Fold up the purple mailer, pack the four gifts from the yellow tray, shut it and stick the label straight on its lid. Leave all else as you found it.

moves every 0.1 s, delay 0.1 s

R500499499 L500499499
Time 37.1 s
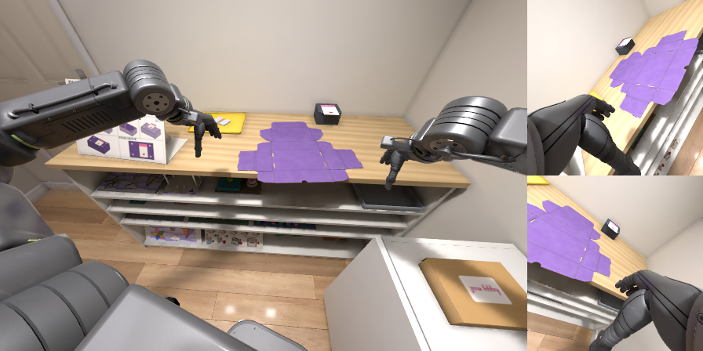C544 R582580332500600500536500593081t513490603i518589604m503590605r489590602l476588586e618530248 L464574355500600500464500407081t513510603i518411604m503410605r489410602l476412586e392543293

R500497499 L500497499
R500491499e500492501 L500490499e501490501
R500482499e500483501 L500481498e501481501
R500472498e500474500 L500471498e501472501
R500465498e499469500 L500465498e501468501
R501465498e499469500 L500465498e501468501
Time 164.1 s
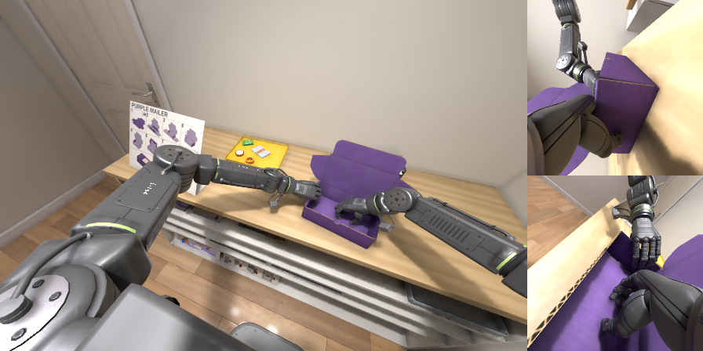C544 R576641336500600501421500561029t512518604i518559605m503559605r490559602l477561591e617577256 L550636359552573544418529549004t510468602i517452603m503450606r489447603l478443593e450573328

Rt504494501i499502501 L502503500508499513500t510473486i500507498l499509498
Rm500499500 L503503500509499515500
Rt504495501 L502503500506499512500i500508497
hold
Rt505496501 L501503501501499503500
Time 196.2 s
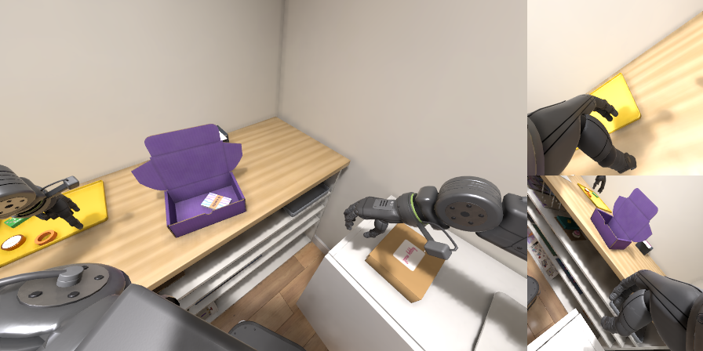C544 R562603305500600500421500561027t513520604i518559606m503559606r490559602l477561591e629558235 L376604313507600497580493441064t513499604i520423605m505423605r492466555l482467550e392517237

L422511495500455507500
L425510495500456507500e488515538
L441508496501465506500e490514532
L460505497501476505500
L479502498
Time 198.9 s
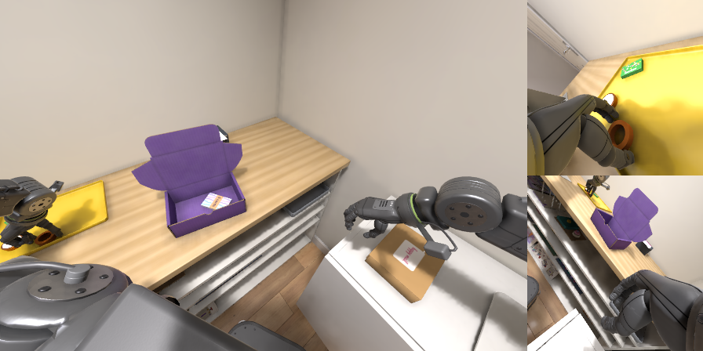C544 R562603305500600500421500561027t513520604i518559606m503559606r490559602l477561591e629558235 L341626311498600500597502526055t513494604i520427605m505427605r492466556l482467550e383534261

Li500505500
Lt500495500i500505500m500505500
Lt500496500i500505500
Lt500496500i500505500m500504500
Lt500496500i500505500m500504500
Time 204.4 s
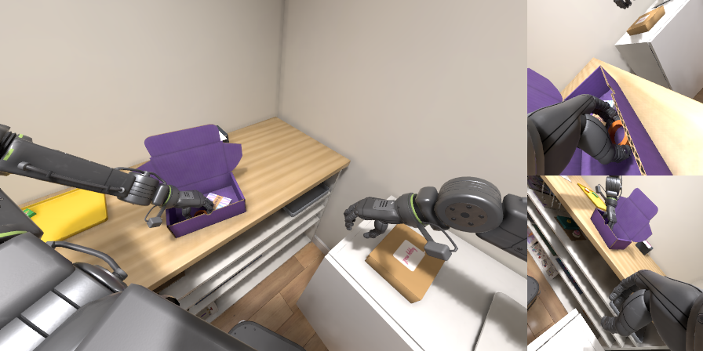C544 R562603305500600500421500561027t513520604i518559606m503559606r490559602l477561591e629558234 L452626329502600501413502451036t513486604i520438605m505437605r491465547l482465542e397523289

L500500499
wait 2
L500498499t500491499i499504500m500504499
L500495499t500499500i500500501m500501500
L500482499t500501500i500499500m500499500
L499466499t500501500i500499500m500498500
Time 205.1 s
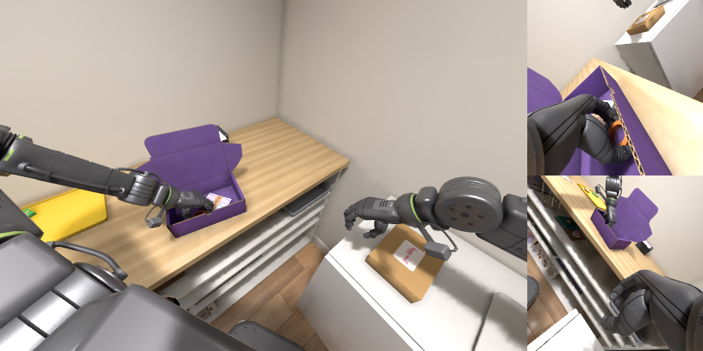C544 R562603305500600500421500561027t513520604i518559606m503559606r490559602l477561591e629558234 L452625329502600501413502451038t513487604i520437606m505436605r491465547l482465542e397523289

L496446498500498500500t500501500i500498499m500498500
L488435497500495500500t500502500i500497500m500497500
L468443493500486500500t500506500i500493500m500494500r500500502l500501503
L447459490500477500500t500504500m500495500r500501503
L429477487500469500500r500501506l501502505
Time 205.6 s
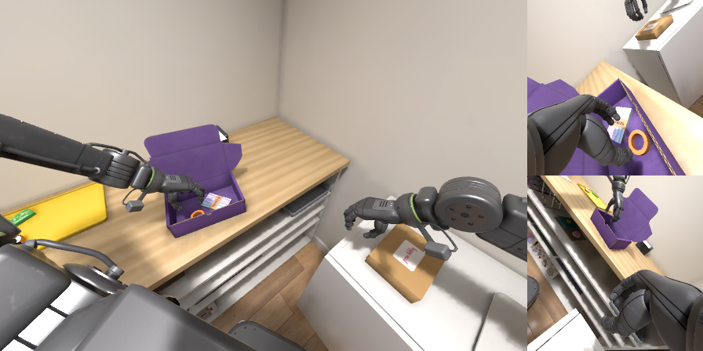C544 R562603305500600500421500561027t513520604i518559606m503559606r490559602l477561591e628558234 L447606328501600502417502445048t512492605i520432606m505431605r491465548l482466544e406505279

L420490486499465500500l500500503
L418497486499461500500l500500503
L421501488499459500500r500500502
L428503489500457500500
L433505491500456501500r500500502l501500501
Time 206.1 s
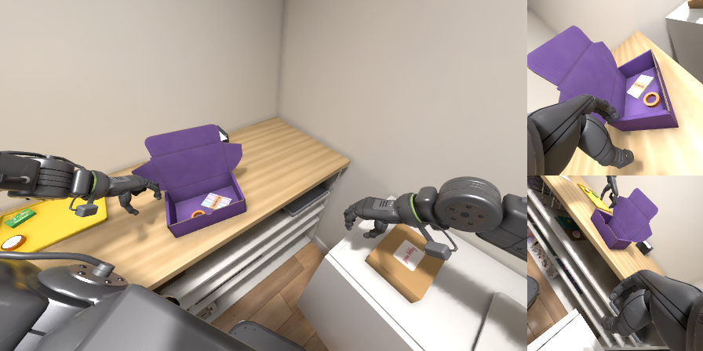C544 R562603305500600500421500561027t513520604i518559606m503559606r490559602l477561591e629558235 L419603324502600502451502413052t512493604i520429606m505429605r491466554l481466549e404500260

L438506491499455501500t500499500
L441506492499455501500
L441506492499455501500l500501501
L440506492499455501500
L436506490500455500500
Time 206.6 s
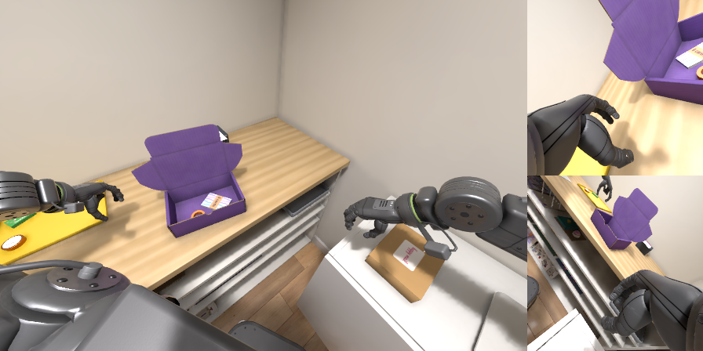C544 R562603305500600500421500561027t513520604i518559606m503559606r490559602l477561591e629558235 L395604321500600502507502400051t513493604i520429606m505429605r491466555l482467550e398506247

L432506488500455500500e487522485
L426505486500455501500e489518492
L421505484499455501500
L418504483499455501500
L416504482500455501500
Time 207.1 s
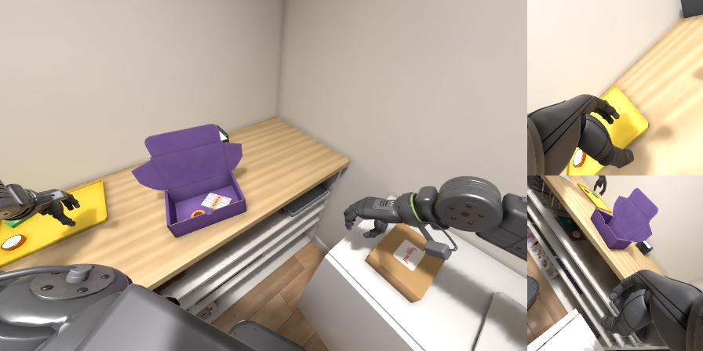C544 R562603305500600500421500561027t513520604i518559606m503559606r490559602l477561591e629558235 L368607317500600502561501421051t513492604i520429606m505429605r491466555l482467550e394514242

L415504482500455501500
L415504481500455501500
L415504482499454501500
L419504482499456501500
L437503486499465501500
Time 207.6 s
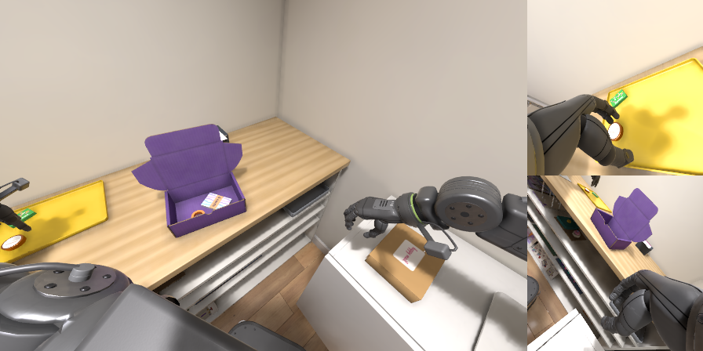C544 R562603305500600500421500561027t513520604i518559606m503559606r490559602l477561591e629558235 L336608311500600501595501469051t513492604i520429606m505429605r491466555l482467550e390519249

L458502490500477502500
L478500494500487502500
L490499496
hold
hold
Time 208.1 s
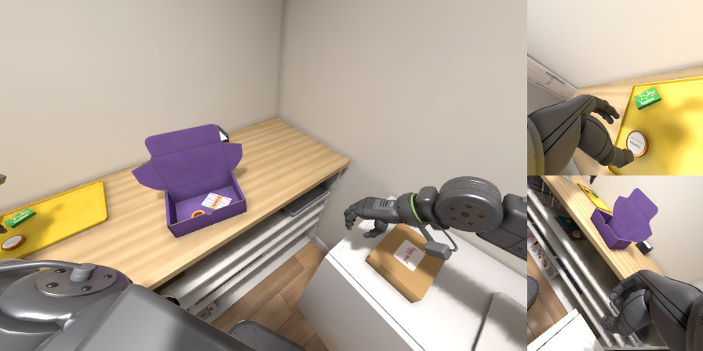C544 R563603305500600500421500561027t513520604i518559606m503559606r490559602l477561591e629558235 L322609308498600500600502495051t513492604i520429606m505429605r491466555l482467550e387525256

hold
hold
L498514497t500503500i500497500m500497500
L497529495
L497539495t500502500
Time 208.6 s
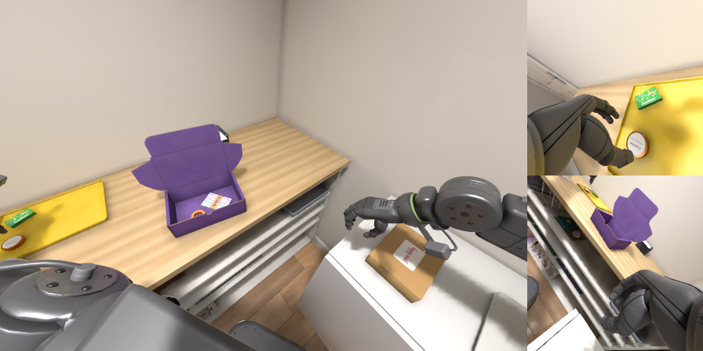C544 R562603305500600500421500561027t513520604i518559606m503559606r490559602l477561591e629558235 L321611307498600500600502495053t512494605i520428606m505428605r491466555l482467550e386525257

L499539497
L500532498
L501523499
L501514498
L500508499
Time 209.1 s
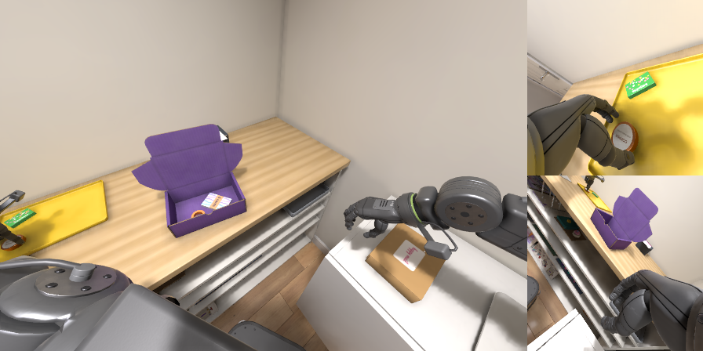C544 R563603305500600500421500561027t513520604i518559606m503559606r490559602l477561591e629558234 L321624307498600500600502495056t512495604i520426606m505426605r491466555l482467550e384532261

hold
L500501499
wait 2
Lt500495500i500504500m500505500
hold
Lt500495500i500504500m500505500
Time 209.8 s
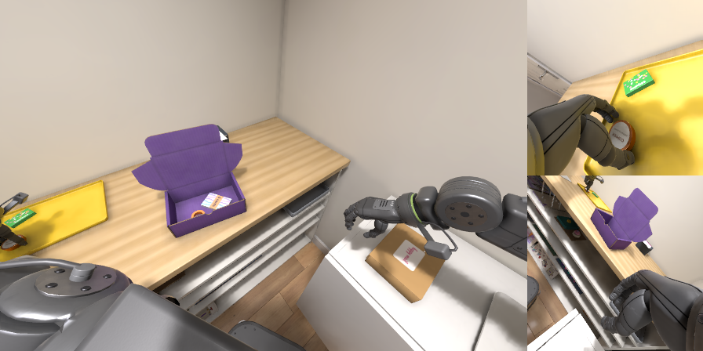C544 R562603305500600500421500561027t513520604i518559606m503559606r490559602l477561591e629558235 L321626307498600500600502495055t512494604i520427606m505427605r491466555l482467550e384534262

Lt500495500i500505500m500505500
Lt500496500m500505500
Lt500496500i500505500m500505500
Lt500501500i500505500m500502500
Li500505500m501500500
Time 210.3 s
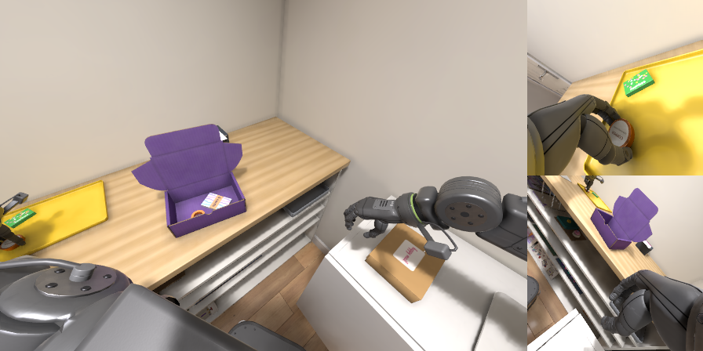C544 R562603305500600500421500561027t513520604i518559606m503559606r490559602l477561591e629558235 L321625307498600500600502495043t512489605i520434606m505435606r491466555l482467550e384534262

Lt500495499i500502499m500502499
Lt501486498i499504499m500506498r500500498l501499498
Lt502479497i499507499m500509498
Li499508499r500500497
Lt501481497i499510499m500510498l501500498
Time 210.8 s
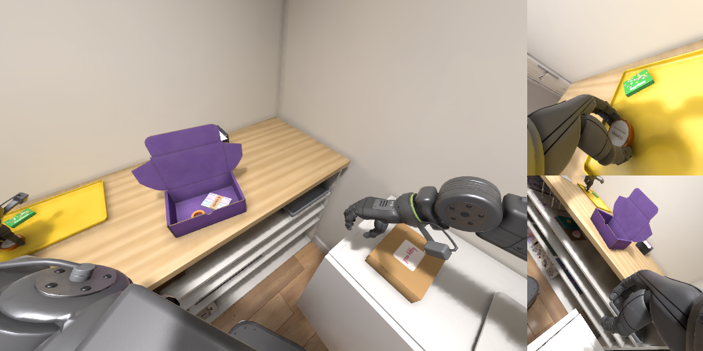C544 R562603305500600500421500561027t513520604i518559606m503559606r490559602l477561591e629558235 L321625307498600500600502495040t513488604i520435605m505436605r491466553l482466548e384534262

Lr500500498
Li499510498r500500498l500500498
Lr500500498l500500498
hold
Lr500500498l500500498
hold
L501492499
L501479499r500499498l500499499
L508464500500504500500
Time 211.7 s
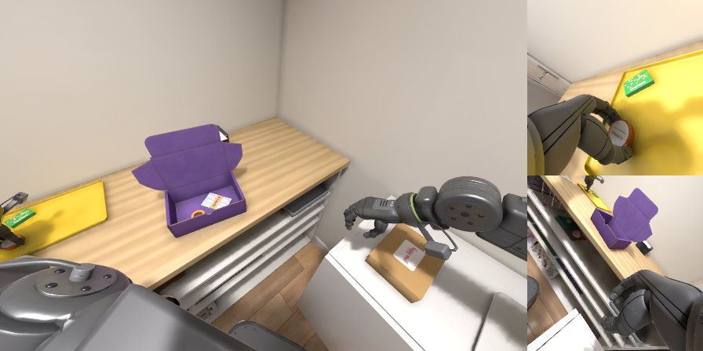C544 R562603305500600500421500561027t513520604i518559606m503559606r490559602l477561591e629558235 L321625307498600500600502495039t512488604i520436605m505436605r492466549l482466544e384533262

L521453503500512500500
L540455506500523500500
L558467510500534500500
L571480513500541500500
L579489515500545499500e513479467
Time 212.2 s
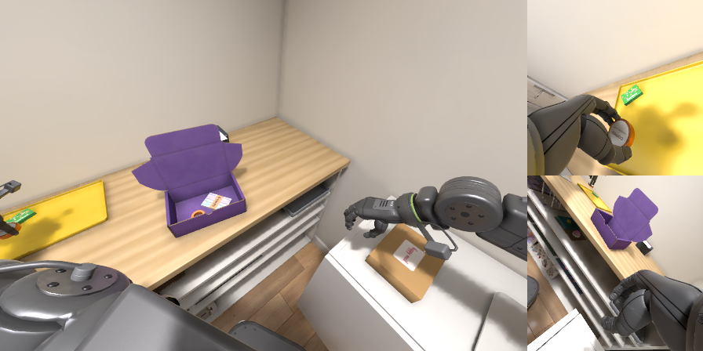C544 R562603305500600500421500561027t513520604i518559606m503559606r490559602l477561591e629558235 L332610309497600500596503472039t512488604i520436605m505436605r492465548l482465543e388522254

L582493515500546499500
L583494515500547499500
L583494515500547499500
L583494515500548498500
L583494515500548498500
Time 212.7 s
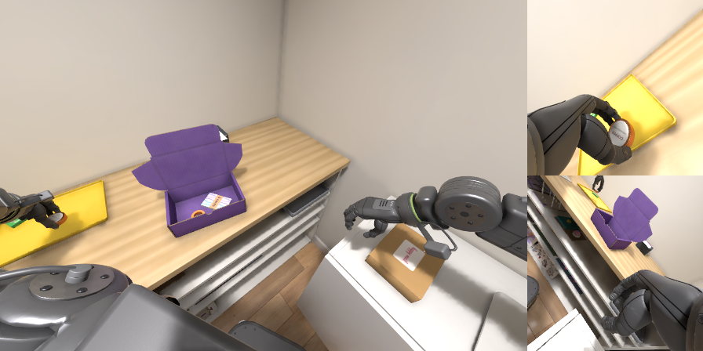C544 R562603305500600500421500561027t513520604i518559606m503559606r490559602l477561591e629558235 L363608316497600501563503423039t512488604i520436605m505436605r492465548l482465543e392516243

L584493514500548498500
L584492511500547499500
L585491509500547499500
L585491508500547499500
L586491508500547498500
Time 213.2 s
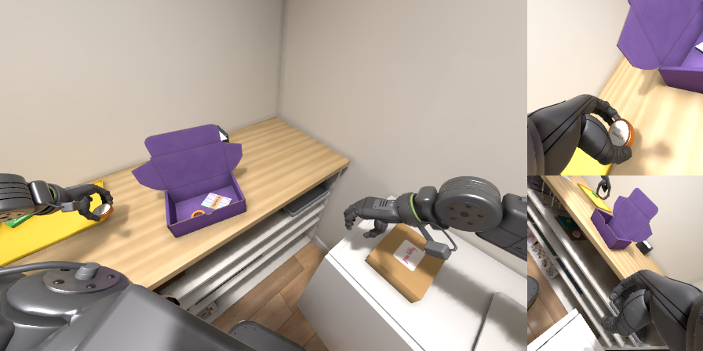C544 R562603305500600500421500561027t513520604i518559606m503559606r490559602l477561591e629558235 L394605321498600502507502400039t512488604i520436605m505436605r492465548l482465543e397508246

L587492512500544498500
L586494519500539498500
L583500525500533499500
L579508530500527499500
L565522527500520499500
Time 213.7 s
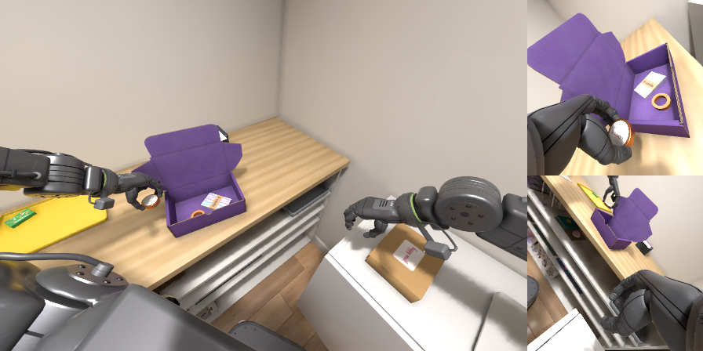C544 R562603305500600500421500561027t513520604i518559606m503559606r490559602l477561591e629558235 L426603328499600501456501410039t512488604i520436605m505436605r492465548l482465543e403502260

L545539519501513498500
L525550511501507498500
L511553504
L505546501
L503534499
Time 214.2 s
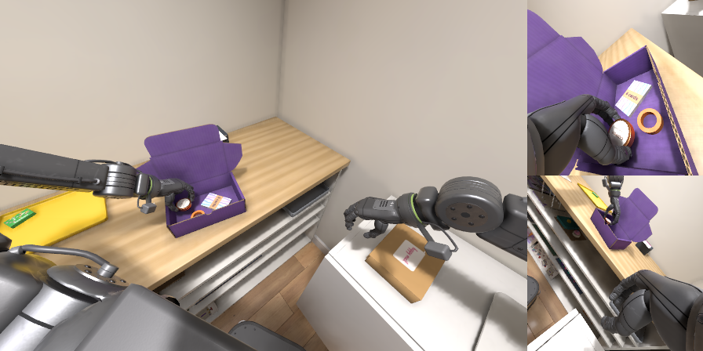C544 R562603305500600500421500561027t513520604i518559606m503559606r490559602l477561591e629558234 L440618335501600501443501418039t512488604i520436605m505436605r492465548l482465543e394518275

L502522499
hold
Lt502481496m500510497r500499499l500499499
L500501499
hold
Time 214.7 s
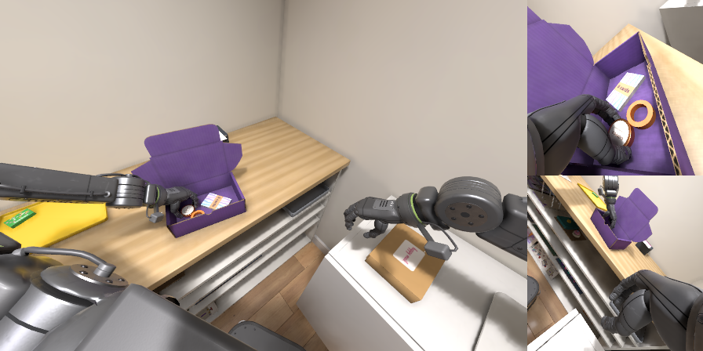C544 R562603305500600500421500561027t513520604i518559606m503559606r490559602l477561591e629558234 L440625335501600501443502418039t512488604i520436605m505436605r492465547l481465543e388530277

hold
Lt501490499i499505500m500505499
L500495499t499500500i500500501m500500501
L500481499t500501500i500499500m500499500
L499464498t500501500i500499500m500498500
L495445496500499500500t500502500i500498499m500498499
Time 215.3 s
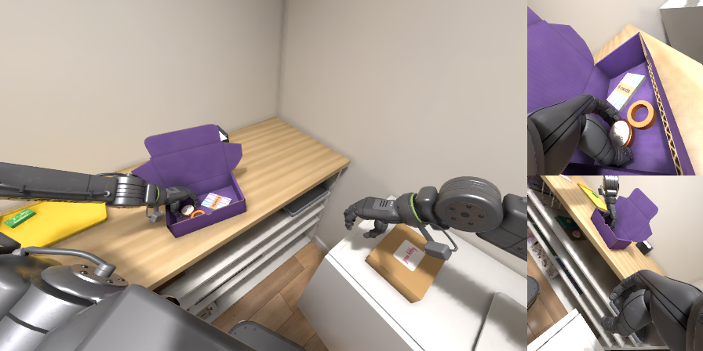C544 R562603305500600500421500561027t513520604i518559606m503559606r490559602l477561591e629558234 L440624335501600501443502418042t512490604i521435606m505435606r492464547l481465542e389529277

L489434492500497500500t500502500i500497500m500497500
L471443482500493500500t500503500i500495500m500495500r500501503l500500502
L452461473500488500500l501502504
L434480468500483500500t500501500r500501506l501502505
L423493468500478500500l500501503
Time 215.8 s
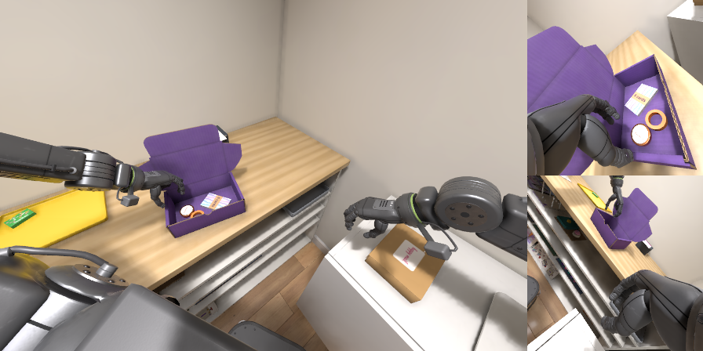C544 R562603305500600500421500561027t513520604i518559606m503559606r490559602l477561591e628558234 L433604331500600502448502415050t512493604i521430606m505430605r492465549l481465544e401504267

L417501474500472500500i499499500r500500502
L415505480500466500500r500500502l500500501
L414508486499462500500
L412509489499461500500l500500501
L412509494499461500500r500500502l500500501
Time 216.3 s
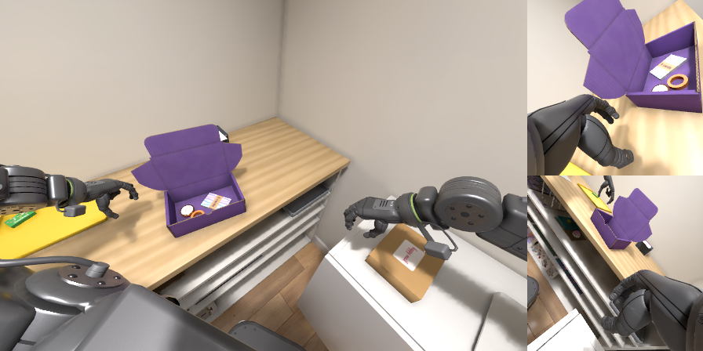C544 R562603305500600500421500561027t513520604i518559606m503559606r490559602l477561591e629558235 L403603323501600503481503402052t512493604i520429606m505429605r492466554l482466548e401503252

L411508497499462501500
L412506502499463501500l501501502
L411505504499464501500
L412505506500465501500
L411504507500465502500
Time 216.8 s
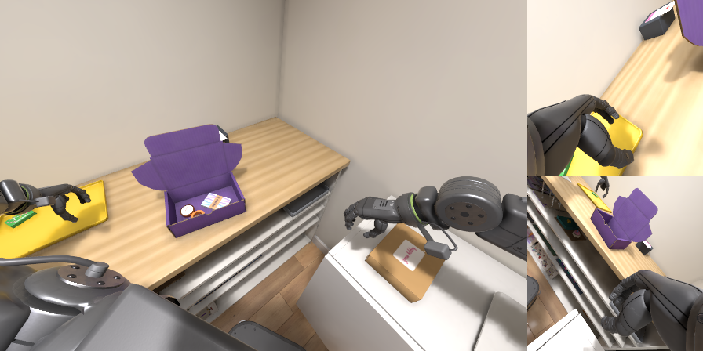C544 R562603305500600500421500561027t513520604i518559606m503559606r490559602l477561591e629558235 L370606322501600502530501405052t512493604i520429606m505429605r492466556l482467550e398507256

L411503508500466502500
L411503508500465502500
L411503509500466502500
L412503509501465502500
L412504509501466502500
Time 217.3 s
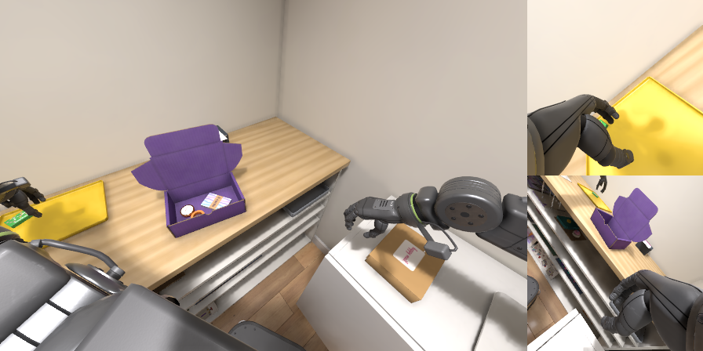C544 R562603305500600500421500561027t513520604i518559606m503559606r490559602l477561591e629558235 L336608325500600501569500427052t512493604i520429606m505429605r492466556l482467550e400514282

L415504507501467502500
L433503504500474502500
L455502500500482502500
L476500497
hold
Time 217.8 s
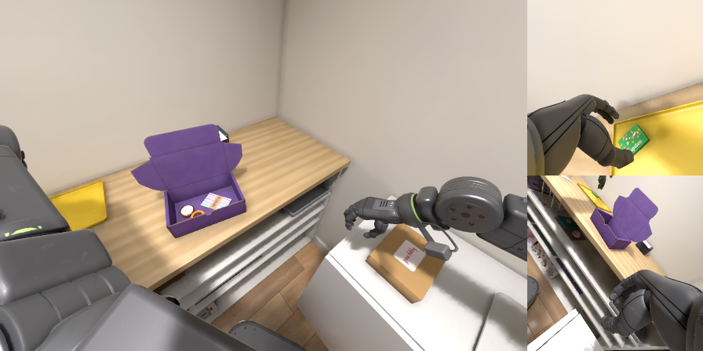C544 R563603305500600500421500561027t513520604i518559606m503559606r490559602l477561591e629558234 L308609329500600500591500458052t512493604i520429606m505429605r492466556l482467550e397542298

L496499497501497501500
hold
hold
hold
hold
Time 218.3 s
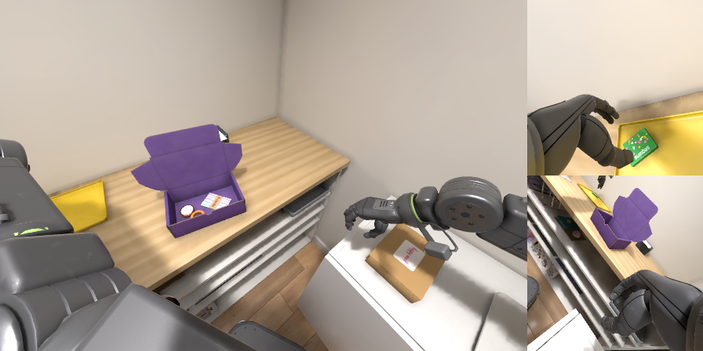C544 R562603305500600500421500561027t513520604i518559606m503559606r490559602l477561591e629558234 L305609328499600501593502462052t512493604i520429606m505429605r492466556l482467550e395545297

hold
hold
hold
L501498498
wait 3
L501515497
L501530496e494512492
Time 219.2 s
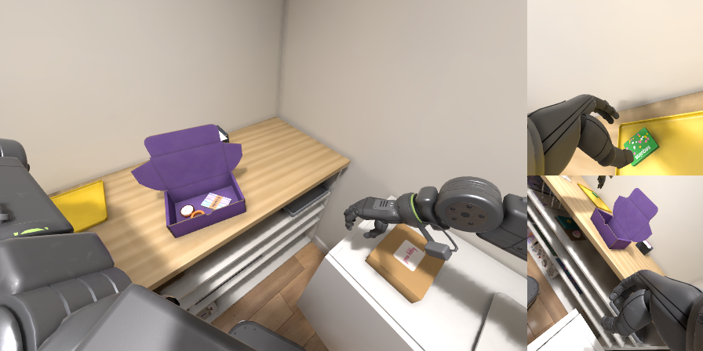C544 R562603305500600500421500561027t513520604i518559606m503559606r490559602l477561591e629558234 L305609328498600501593502462052t512493604i520429606m505429605r492466556l482467550e395545297

L501540495e490519490
L501539497e489520489
L501530498e491517490
L501521498
L501513499
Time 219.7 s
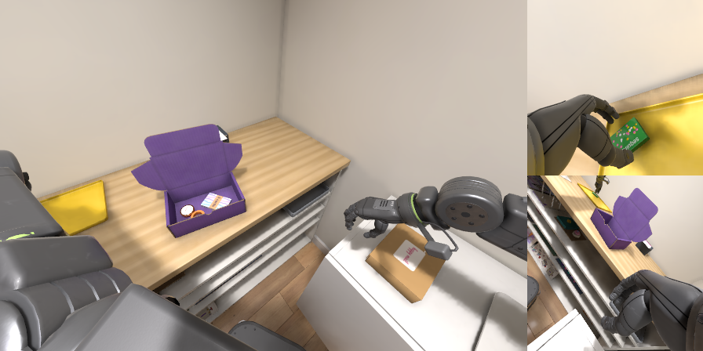C544 R562603305500600500421500561027t513520604i518559606m503559606r490559602l477561591e629558234 L305622327498600501593502463052t512493604i520429606m505429605r492466556l482467550e392551294

L501507498
hold
hold
hold
Lt500497500i500502500m500503500
Lt500495500i500504500m500505500
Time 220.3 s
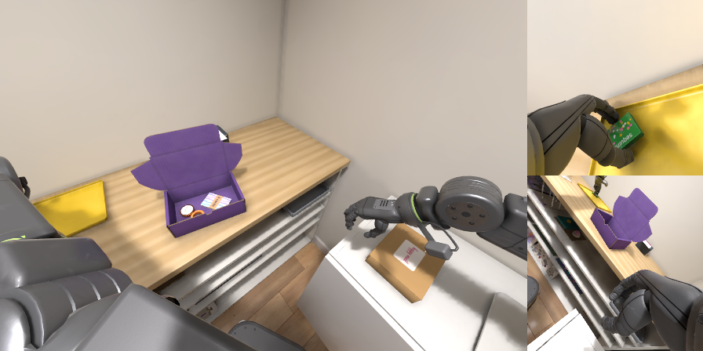C544 R562602305500600500421500561027t513520604i518559606m503559606r490559602l477561591e629558234 L305625327498600501593502462052t513493604i520429606m505429605r492466556l482467550e391553293

Lt500495500m500505500
Lt500495500i500504500m500505500
Lt500495500i500505500m500505500
Li500505500m500505500
Lt500496500i500506500m500506500
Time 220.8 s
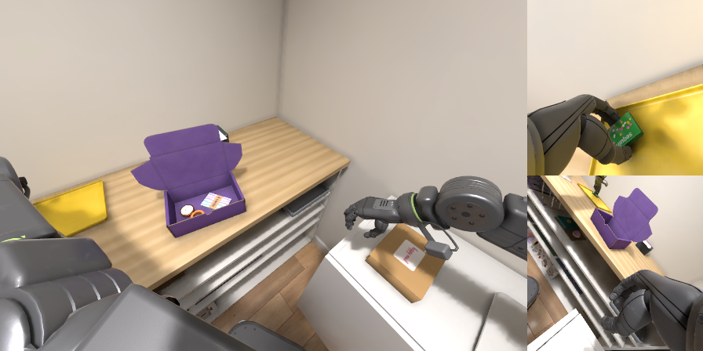C544 R562602305500600500421500561027t513520604i518559606m503559606r490559602l477561591e629558234 L305625327498600501593502462039t513488604i520435606m505436606r492466556l482467550e391553293

Lt500501500i500506500m500500499
Lt500499500i500501500m500502499
Lt501491499i500503499m500504499r500500499l500500499
Lt501483497i500506498m500508498r500500497l500500498
Lt501479496i499508498m500509497
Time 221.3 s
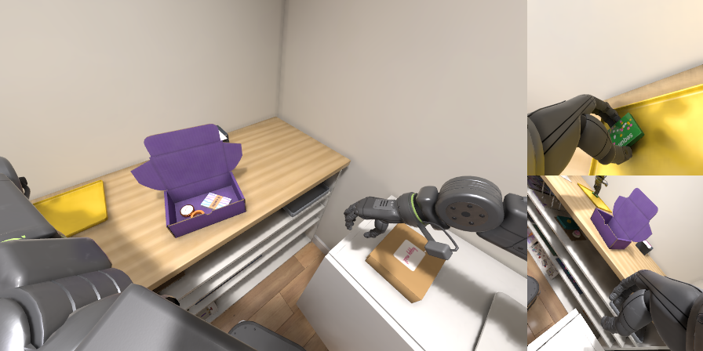C544 R562602305500600500421500561027t513520604i518559606m503559606r490559602l477561591e629558234 L305625327498600501593502462037t513488604i520438605m505439605r492466555l482467550e391553293

Lt501481496l501500498
Lt501481496i499509498m499510497r500500498l501500498
Lr500500498
Lr500500498l500500498
hold
Lr500500498l500500498
hold
L500497499
L501487499r500499498l500499499
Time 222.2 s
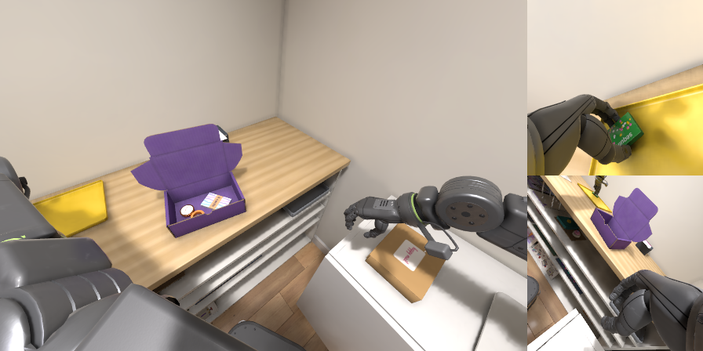C544 R562602305500600500421500561027t513520604i518559606m503559606r490559602l477561591e629558234 L305625327498600501593502462035t513486604i520439605m505439605r492466550l482467545e391553293

L503474500500501500500
L515460498500504500500
L529452495500509500500
L549458489500515501500r499499499l500499499e516414484
L565470483500520501500
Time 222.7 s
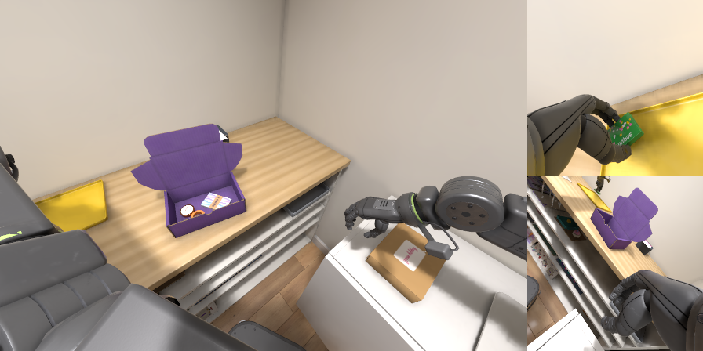C544 R563602305500600500421500561027t513520604i518559606m503559606r490559602l477561591e629558234 L310615328498600501590502457035t513486604i520439605m505439605r492465548l482466544e394542295

L577483480500524500500
L584491480499527499500
L587494481499528499500
L588495483499529499500
L589495484499529499500
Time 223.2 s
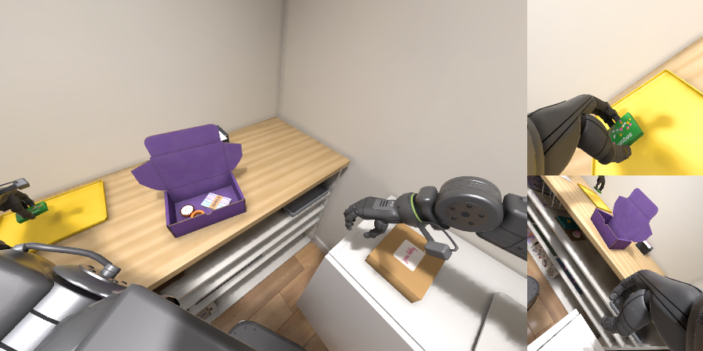C544 R562603305500600500421500561027t513520604i518559606m503559606r490559602l477561591e629558235 L338609322497600502573503432035t513486604i520439605m505439605r491464547l482465543e396514273

L588495484499529499500
L588494484500529499500
L587494484500529499500
L587494488500531499500
L587493493500533499500
